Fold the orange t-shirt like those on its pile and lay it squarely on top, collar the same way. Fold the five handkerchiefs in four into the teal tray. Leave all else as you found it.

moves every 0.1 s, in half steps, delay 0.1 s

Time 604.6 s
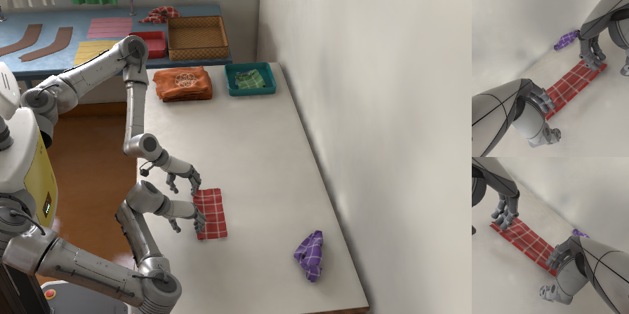C543 R469811501507600502597493524043t514521634i525580635m507581635r489581632e459764407 L464810542507600500400507504043t514479634i525420636m507420635r489419631e414715616

R509456491499498504500e513468490 L507458495500522504500
R519460488500496504500 L513464494500522504500
R530462484500496502500 L519468490500522502500
R534468482 L523474487500520500500
R530474484500498500500 L523482489500516500500
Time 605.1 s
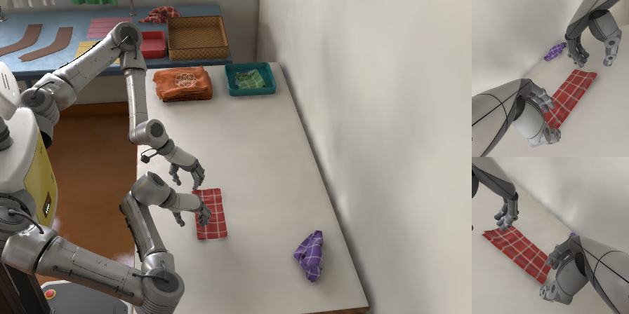C543 R474801499504600502596496526043t514521634i525580635m507581635r489581632e461757403 L467802541504600499403504523043t514479634i525420636m507420635r489419631e411706616

R525484487500498500500 L517488492500512502500
R511492493
hold
hold
hold
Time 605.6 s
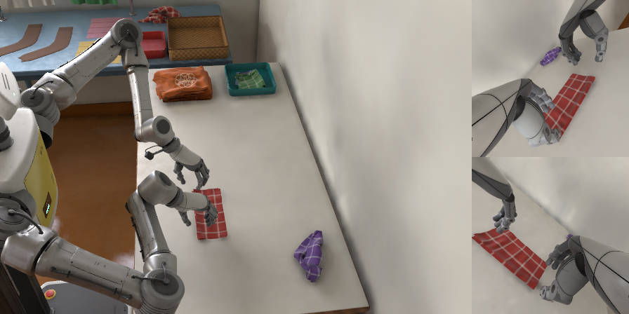C543 R479798497504600502596496527043t514521634i525580635m507581635r489581632e462754400 L470800540503600499405504530043t514479634i525420636m507420635r489419631e412703615

L500498498
hold
hold
L500498498
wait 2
R501496494500498500500 L501498494500506500500t500501500i500499500m500499500r500499500
R505492489 L504498487500512500500
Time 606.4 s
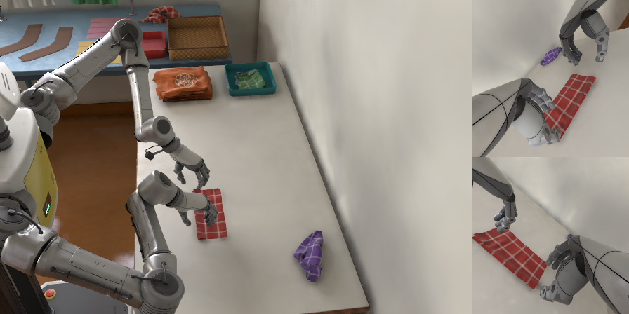C543 R479798497504600502596496527043t514521634i525580635m507581635r489581632e462753400 L471800539503600499405504530043t514479634i525420636m507420635r489419631e412702615

R508486485500498502500 L506498483500518500500e514492486
R510482481500496502500 L508500481502524500500
R511482478 L508500481502526500500
R512482480500496500500 L510500481500526500500
R510482481498496500500 L510502483500526502500
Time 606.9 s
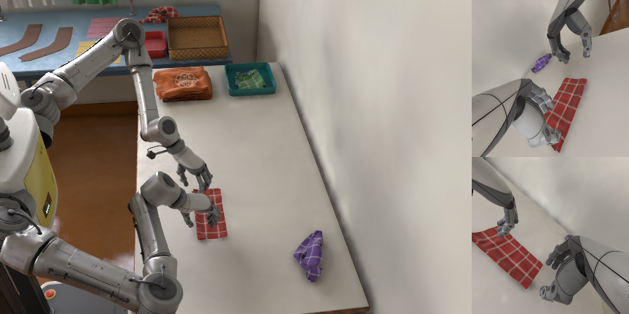C543 R481795493503600502596497529043t514521634i525580635m507581635r489581632e462750395 L473801536503600499412503547044t514479634i525419636m507419635r489418631e415701612

R512484480498496502500 L508502483500526502500
R512482482 L508502483500526500500
R512482482500498500500 L508502485500526500500
R512482480500496500500e498478480 L508502485500526500500
R514484480e497476478 L508504485500526502500
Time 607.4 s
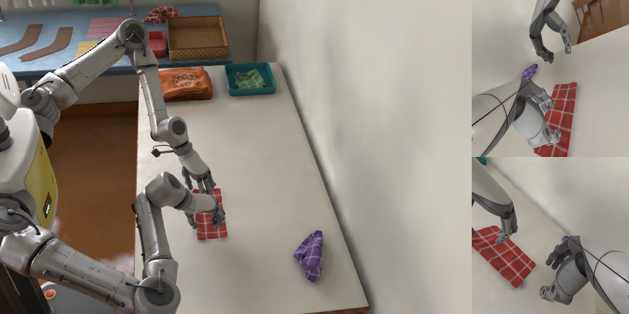C543 R485791488502600501594498533043t514521634i525580635m507581635r489581632e461746390 L476802531502600499426502568044t514479634i525419636m507419635r489418631e419699608

R514484482500496502500e498480480 L506504487500524502500
R514484482 L506504487500524500500
R512482482500496500500 L506504487502526500500
R512482482498496500500 L506504487502526502500
R514484480498496500500 L508506487500526500500
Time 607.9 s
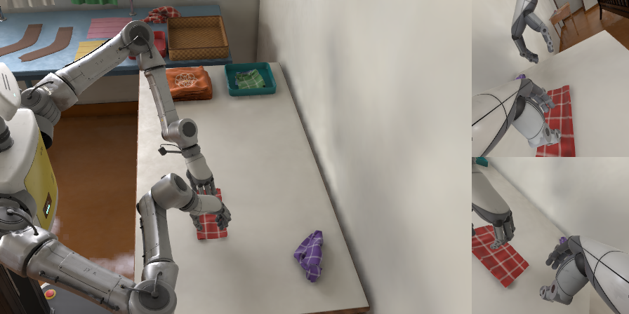C543 R489787483501600500593499536043t514521634i525580635m507581635r489581632e460741384 L478803528501600500445501584044t514479634i525419636m507419635r489418631e425697602

R514484480500496500500 L508508487500526500500
R512482484500496502500 L506510487500526500500
R514482484500496500500 L507510489500524500500
R514484482500494500500 L507514489500524500500
R514484482500492500500 L505518491500526500500
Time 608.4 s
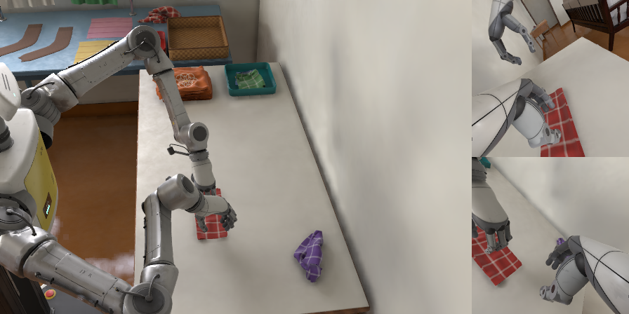C543 R493783479500600500592500540043t514521634i525580635m507581635r489581632e459736379 L481806524500600500467500594044t514479634i525419636m507419635r489418631e431697596

R514484484500494500500 L503524494500524500500
R514484484500494500500 L501530496500520500500
R512486486500494500500 L500536500
R509490491500496500500 L496538500
L498522500500500500500
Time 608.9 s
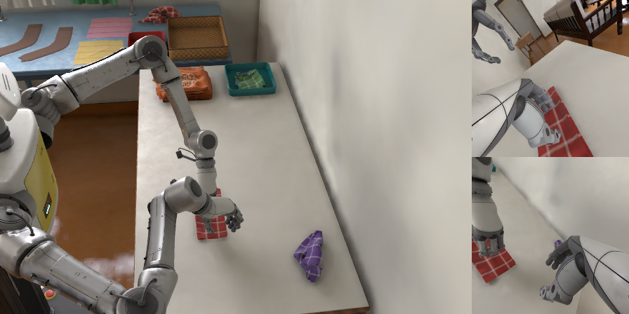C543 R497779474500600499589500546043t514521634i525580635m507581635r489581632e457732375 L482814523500600500486500599044t514479634i525419636m507419635r489418631e436704591

R500496498 L498506500
hold
hold
hold
hold
R498498502
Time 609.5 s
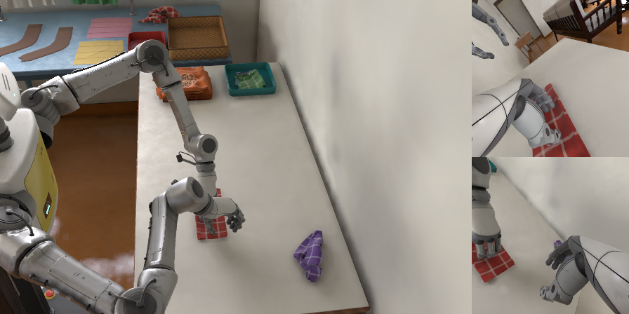C543 R498778474500600500589500546043t514521634i525580635m507581635r489581632e457732374 L482817523500600500486500599044t514479634i525419636m507419635r489418631e436706591

L496498502
hold
R496498500
hold
hold
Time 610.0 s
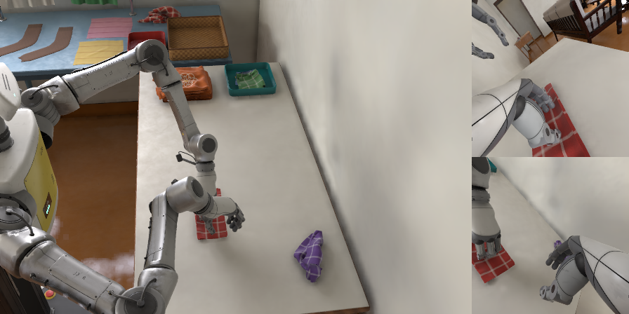C543 R498778474500600500589500546043t514521634i525580635m507581635r489581632e457732375 L482817523500600500486500599044t514479634i525419636m507419635r489418631e436706592

L498500498
L498504498
L498504500
L498504500
L498506500
L498508500
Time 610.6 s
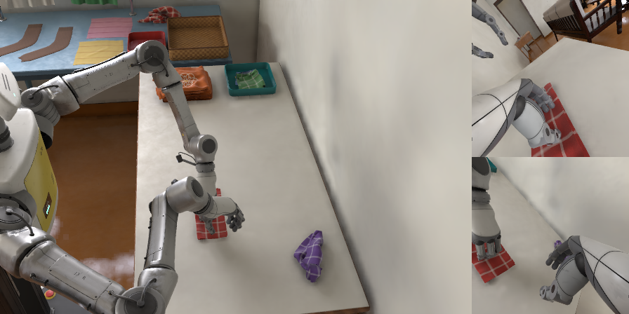C543 R498778474500600500589500546043t514521634i525580635m507581635r489581632e457732375 L482818523500600499486501599044t514479634i525419635m507419635r489418631e436707592

L498508502502500500500
hold
hold
Lt500499500i500501500m500501500r500502500
L498506502t501496500i500505500m500504500r500505500
L498504502
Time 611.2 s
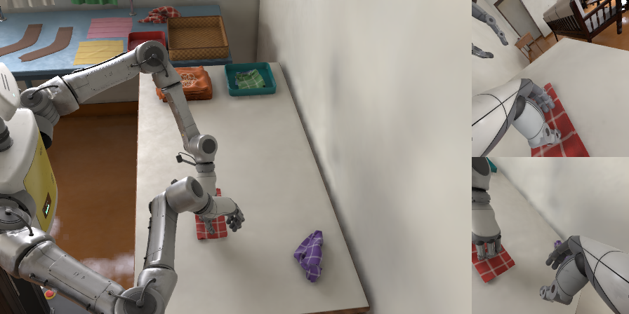C543 R498778474500600500589500546043t514521634i525580635m507581635r489581632e457732375 L482818523500600499486501599044t514479634i525419635m507419635r489419631e436707592

Lt501496500m500504500r500505500
Lt501496500i500505500m500504500r500505500
Li500505500m500504500r500505500
Lt500497500m500504500r500505500
Lt500497500i500505500m500505500r500505500
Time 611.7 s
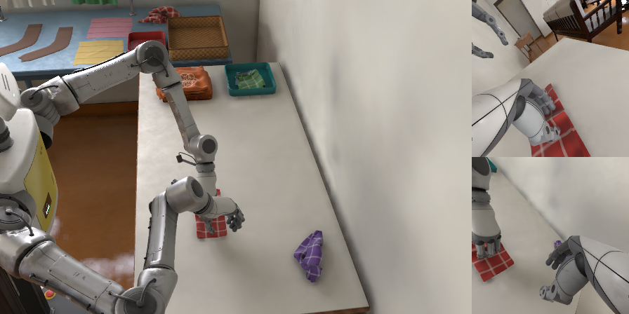C543 R498778474500600500589500546043t514521634i525580635m507581635r489581632e457732375 L482818523500600499486501599032t515474634i525425635m507426635r489428631e436707592

Lt501497500i500505500r500505500
Lt501496500i500505500m500505500r500505500
Li500505500m500505500r500505500
Lt501496500i500505500m500505500r500505500
Lt501496500i500505500m500505500r500505500
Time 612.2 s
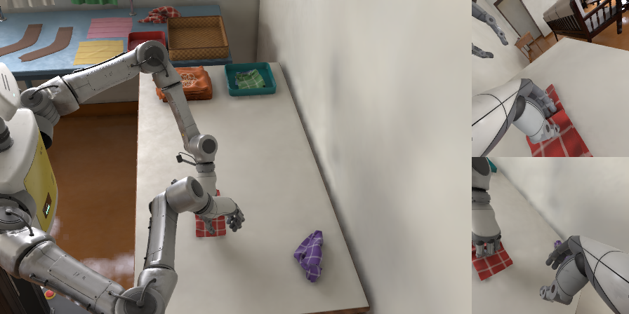C543 R498778474500600500589500546043t514521634i525580635m507581635r489581632e457732375 L482818523500600499486501599022t515470634i525431635m507433635r489435631e436707592

Li500505500m500505500r500505500
Lt501496500i500505500m500505500r500505500
Lt501496500i500505500m500505500r500505500
Li500505500m500505500r500505500
Lt501496500i500505500m500505500r500505500
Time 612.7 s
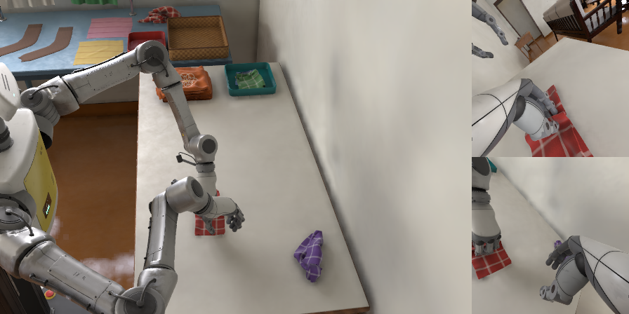C543 R498778474500600500589500546043t514521634i525580635m507581635r489581632e457732375 L482818523500600500486500599009t516464634i525438636m507441635r489443631e436707592

Lt501496500i500506500m500505500r500505500
Li500506500m500505500
Lt501496500i499506499m500505499
Lt501495500i499507498m500504499
Lt501494500m500502500
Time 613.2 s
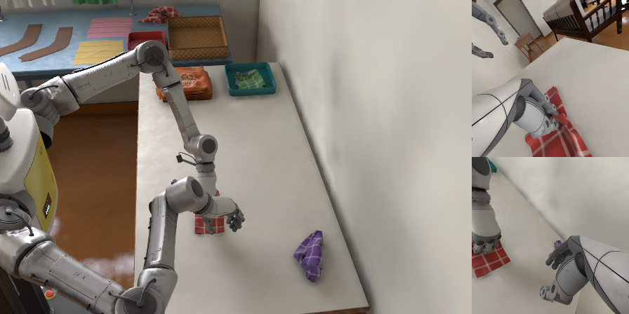C543 R498778474500600500589500546043t514521634i525580635m507581635r489581632e457732375 L482818523500600500486500599000t516462635i525445636m507446636r489449632e436707591

Lt501495498i499503499m499503499
L498504500t501490497i498506498m499505498
Lt501488496i498507498
L498504500t501488497m500505498
Lt501488497
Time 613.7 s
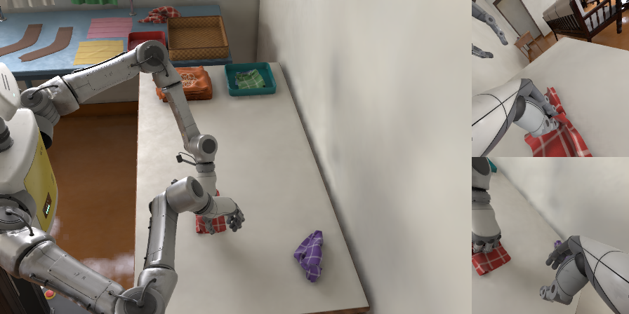C543 R498778474500600500589500546043t514521634i525580635m507581635r489581632e457732375 L482818523500600500486500599000t516462635i525447635m506447636r489449632e436707591

Lt501488497
Lt501488497
Lt501488497
Lt501488496
Lt501488496
Lt501488496
Lt501488497
Lt501488497
Lt501488497
L498506500t501488496
Lt501488496
Lt501488496
L498504500t501488497
Lt501487497
Lt501487497
Lt501488496
Lt501488496
L498498500t502485495i498508497m499505497
L498492500t502478492i497511495m499507496
L498488500t503474490i497514494m499509496
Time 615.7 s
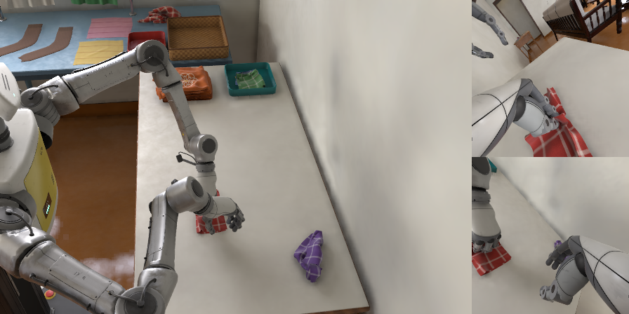C543 R498778474500600500589501546043t514521634i525580635m507581635r489581632e457732375 L482817523500600500486500599000t517461635i525447635m507448636r489449632e436706591

L498476498t503474490
L498466498t503475490
L498462500t503475490i493511495
L498464500t503475490
L498464500t503475490
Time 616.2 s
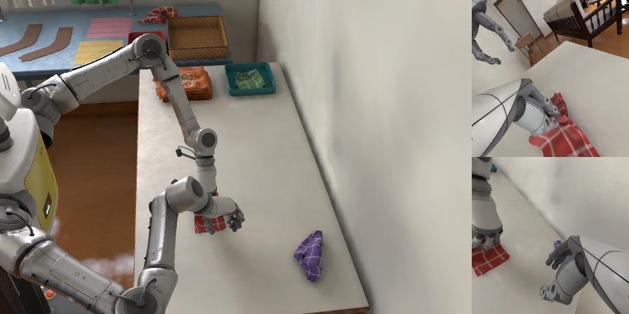C543 R498778474500600500589500546043t514521634i525580635m507581635r489581632e457732375 L482810523500600500486500599000t517460635i528448635m507448636r489449631e435701591

L498464498t503475490
L500464498t503475490i495513494
L500464500t503475490
L500464500t503475490
L500464500500498502500t503475490i493511495
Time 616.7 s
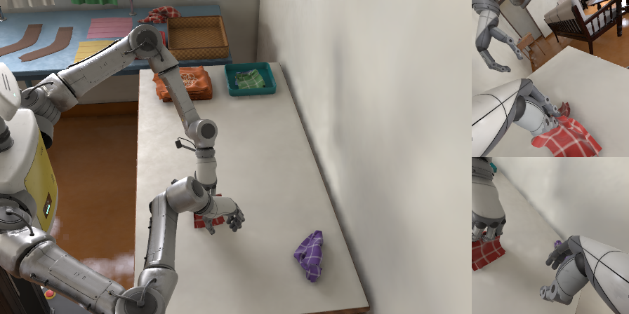C543 R498778474500600500589501546043t514521634i525580635m507581635r489581632e457732375 L482801523500600500486500599000t517459635i529449635m507447637r489449631e433693591

L502464500t503475490
L504464500t503475490
L504464501t503475490i494513494
L504464501500498500500t503475490e492488503
L506464501t503475490i496514494e493496507
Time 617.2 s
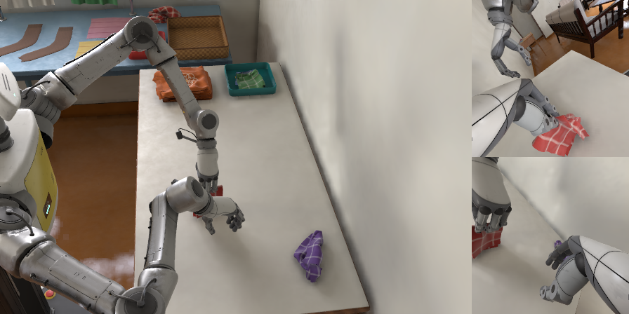C543 R498778474500600500589501546043t514521634i525580635m507581635r489581632e457732375 L484791524500600500485500599000t517459635i524446636m507447636r489449631e431685590

L506466501t503475490i498516493e495496505
L506470501500498500500t503475490e496496502
L504478500t503475490i495513494e498498502
L500488500t503475490e502502500
L498496500t503475490e504504498
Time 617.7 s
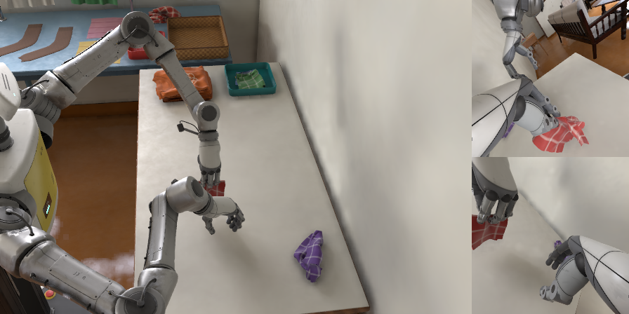C543 R498778474500600500589500546043t514521634i525580635m507581635r489581632e457732375 L485784524500600500483500599000t517459635i529449635m507447637r489449631e428683591

Lt503475490i493511495e504506498
Lt503475490
Lt503475490
Lt503475490i494513494
Lt503475490
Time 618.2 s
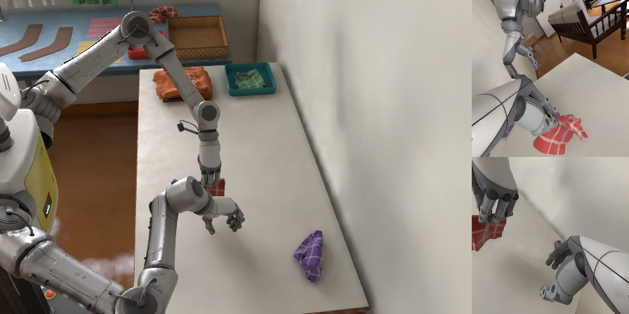C543 R498778474500600500589500546043t514521634i525580635m507581635r489581632e457732375 L485784524500600500483500599000t517459635i526447635m507447637r489449631e428683592

Lt503475490
Lt503475490i500516493m499508495
Lt503475490
Lt503475490
Lt503475490
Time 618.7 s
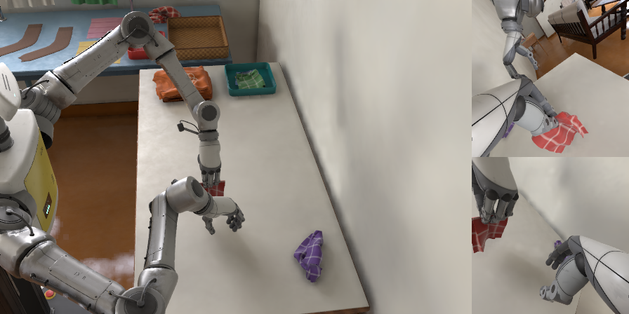C543 R498778474500600500589500546043t514521634i525580635m507581635r489581632e457732375 L485784524500600500483500599000t517459635i521445636m507448636r489449631e428683592

Lt503475490
Lt503475490
Lt503475490
Lt503475490
Lt503475490
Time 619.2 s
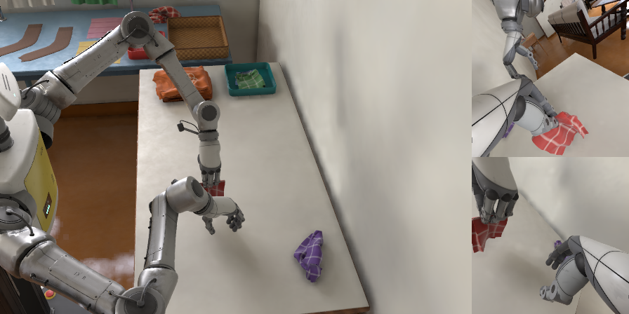C543 R498778474500600500589501546043t514521634i525580635m507581635r489581632e457732375 L485784524500600500483500599000t517459635i521445636m507448636r489449631e428683592

Lt503475490
Lt503475490
Lt503475490
R500498500 L500496500t503475490
R504498501 L502494504498494498500t503475490
R509498505500498500500 L507490507496488497500t503475490e492514519
R513498508 L511486511494482497500t503475490e487518528
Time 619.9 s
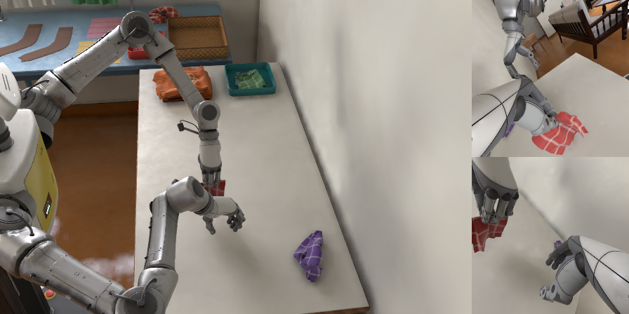C543 R499778474500600500589501546043t514521634i525580635m507581635r489581632e457732375 L486783524500600499482501598000t517459635i521445636m507448636r489449631e428683592

R515498510 L514484514494478497500t503475490e485516526
R515498510502498498500 L514486516492478497500t503475490e485512524
R517498510 L514484512492478497500t503475490e485510522
R517498508 L514484512493478495500t503475490e486510520
R517498508500500500500 L514488514491478495500t503475490
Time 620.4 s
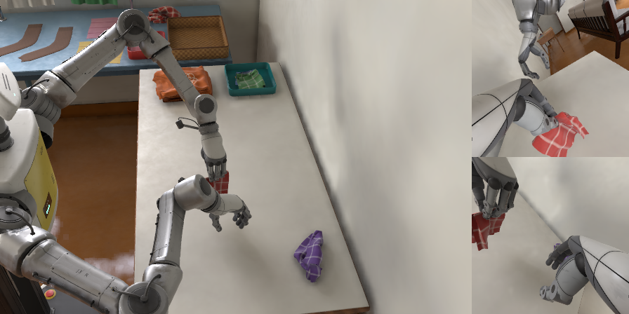C543 R503778477500600500588500548043t514521634i525580635m507581635r489581632e459732378 L490780527503600493463508593000t517459635i521445636m507448636r489449631e423686599

R515498510500498500500 L514488514491478495500t503475490
R516498512 L514488516493478495500t503475490
R517498510 L514488514494478497500t503475490
R517498510 L514490512494476497500t503475490
R515498510500498500500 L514490512498476498500t503475490
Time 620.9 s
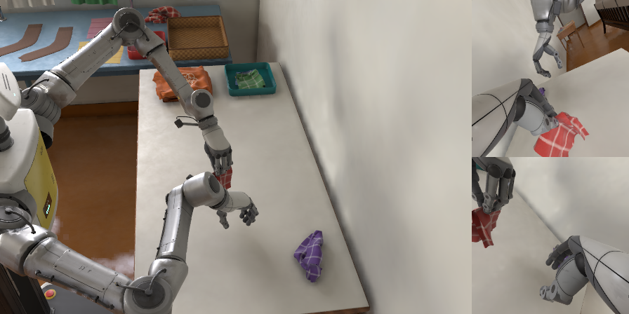C543 R509778480500600500587500549043t514521634i525580635m507581635r489581632e460732381 L495777531509599487445516582000t517459635i521445636m507448636r489449631e418688605

R515498510 L514490512500476500500t503475490
R515498510502498498500 L514490512500476500500t503475490
R515498510 L516490512500476498500t503475490
R515498510 L516490512500476498500t503475490
R516498512500498500500 L514492514502476500500t503475490
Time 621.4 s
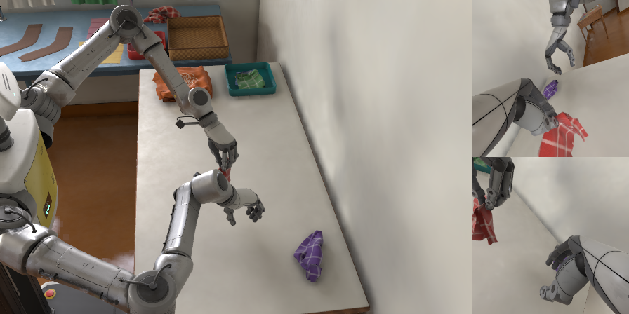C543 R514778483500600500587500550043t514521634i525580635m507581635r489581632e462732385 L500774535513598488428517567000t517459635i521445636m507448636r489449631e416686606

R516500512 L514492514502476500500t503475490
R514500512 L514490512500476500500t503475490
R514500512500498498500 L513492510500476500500t503475490
R515498510 L513492510502478498500t503475490
R514500512 L514494512502478500500t503475490
